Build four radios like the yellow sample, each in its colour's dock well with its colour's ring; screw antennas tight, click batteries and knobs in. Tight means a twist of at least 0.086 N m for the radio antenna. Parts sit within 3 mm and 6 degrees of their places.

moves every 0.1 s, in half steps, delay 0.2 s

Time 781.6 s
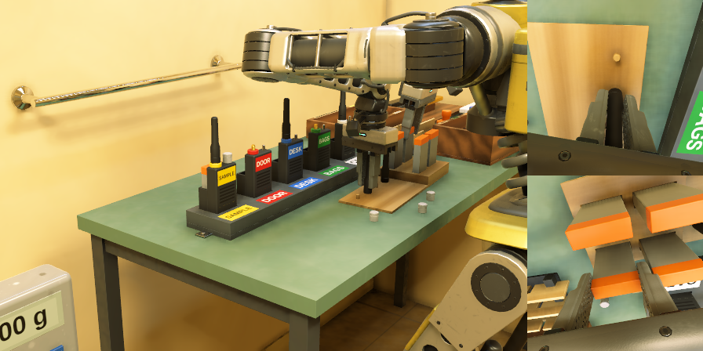C517 R584595633484598511444500417047e660530652 L554612588501600500431501572017e500537544

R500498500
R500488500
R500474500 L500498500
R500454500 L500486500
R499436502500498500500 L500470500500498500500
R484432510501480496500 L496452499500492500500
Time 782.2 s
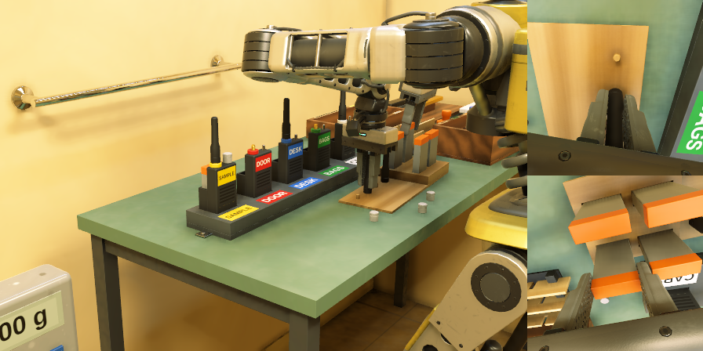C517 R584588633484598510444500417047e660529652 L554610588501600500430501572017e500536544

R470436518502460491500 L488438493500482500500
R453446518503442489500 L469444483500450500500
R442454509505428488500 L451458471500416500500
R431458481505418486500e409466515 L440466466498398501500
R423458452503412487500 L435464465498392501500
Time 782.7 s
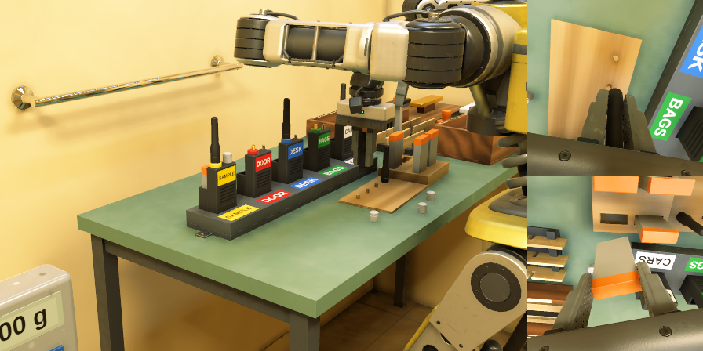C517 R573573636489599507490505401047e650523654 L546596583501600500406500533017e495529536

R421458436501408487500 L433464464500388500500e471472427
R417458435499404488500 L435464463500388500500
R411458436497400488500 L435464465498388501500
R408464439496398491500 L435466465498388501500
R402472447494398491500 L435466463498390501500
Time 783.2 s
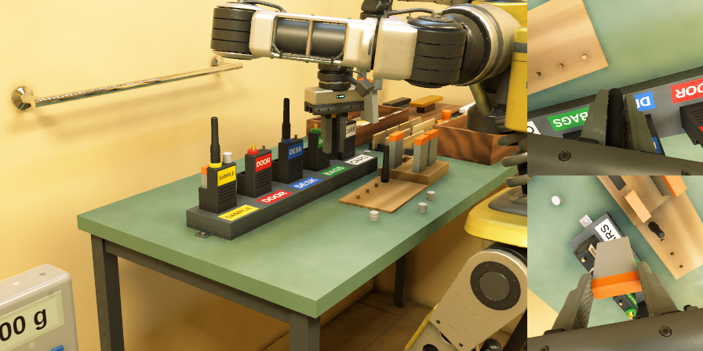C517 R551562619499600500571501430047e618514653 L528587574500600500424500435017e487523517

R395480455492398494500 L435464463500390500500
R391488462488398495500 L433466466500388500500e499478432
R390498467487398497500e395506428 L432468470498388501500
R397508463485398498500 L430474479498388501500
R409516453485398500500 L429482488500390500500
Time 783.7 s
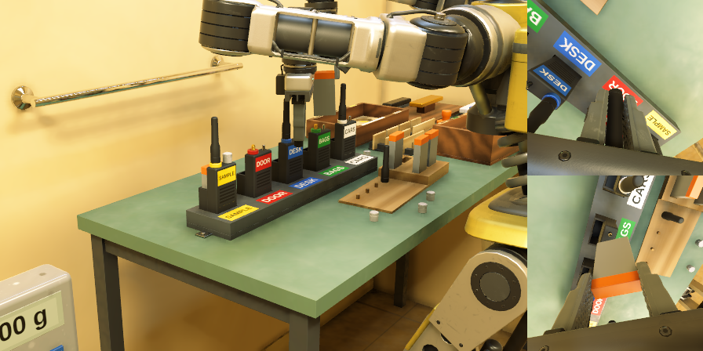C517 R525558609507600493599493508047e588515638 L512578565500600500506500400017e486518498

R428524446486408502500 L429490498500396500500
R447526448486422502500 L434496507498406501500
R467522461488444503500 L451498509498430501500
R481514476492466502500 L470500506500458500500
R493506489496484501500 L486500504501480502500
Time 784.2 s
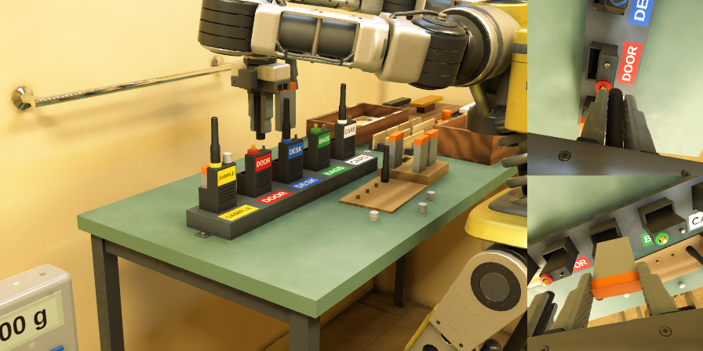C517 R507564595515598488564500577047e570519618 L494576565501600499583499445017e486518493

hold
hold
hold
R502512499502504499500
R504528499502508499500
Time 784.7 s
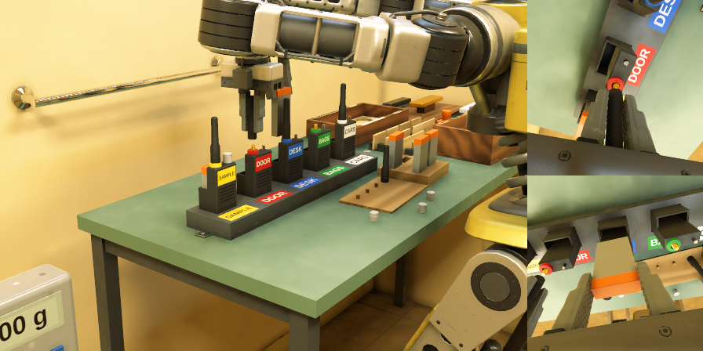C517 R507565594515598488560501580047e569520616 L493576565500600500586500449017e486518494

R506548498
R506558498500506500500
R504554499
R500546500
R500552500
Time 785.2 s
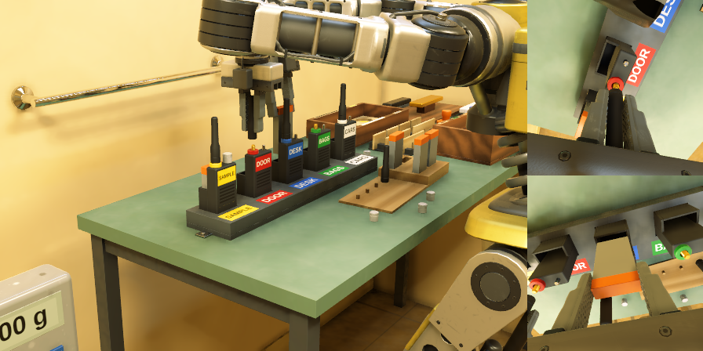C517 R508578594515598488564500576047e570526619 L493576565500600500586500449017e486518494

R500564500
R500560500
R498550501
R500542500
R500536500
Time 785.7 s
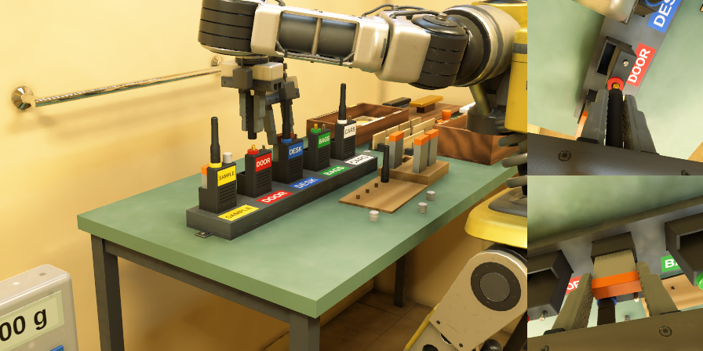C517 R508591594515598488564500577047e569534619 L493576565500600500586500449017e486518494

R500524500
hold
R500512500
R500500500
R500492500
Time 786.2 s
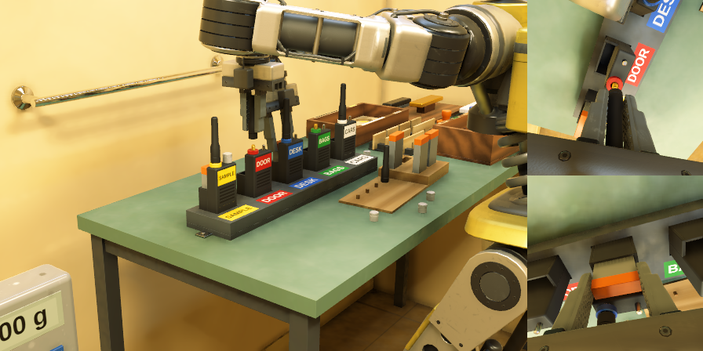C517 R508593594515598488564500577047e569535619 L493576565500600500586500449017e486518494

R500484500
R500484500
hold
hold
hold
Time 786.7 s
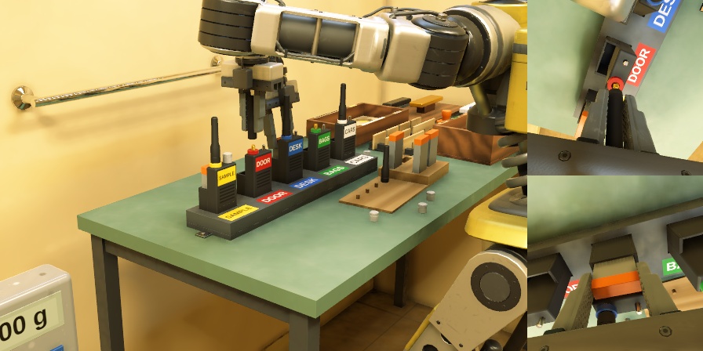C517 R508591594515598488564500576047e570534619 L493576565500600500586500449017e486518494

hold
R500508500
R500516500500500500510
R500512500500500500508
R500504500
hold
R500498500
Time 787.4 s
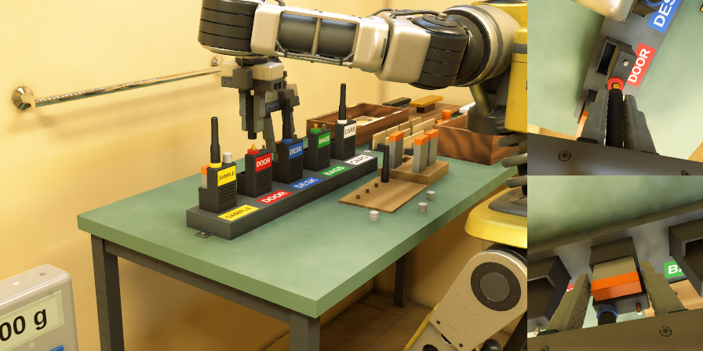C517 R508593594515598488564500577055e570535619 L493576565500600500586500449017e486518494

R497486503
R496472507500502500500
R499456521504510499500
R508448537506522500500
R530450544509536502500
R554460540511544501477
